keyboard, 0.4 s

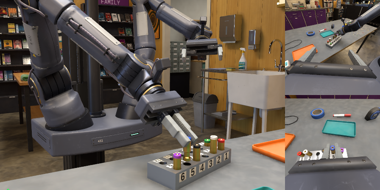R 94 182 573, 54 60 -59, -73 0 -68, 15. L 202 21 971, -17 37 -91, -98 5 21, 110. Camera 1094, 0 15 99, 100 1 0

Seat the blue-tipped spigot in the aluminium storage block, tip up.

R> d11 r8 w47 x15
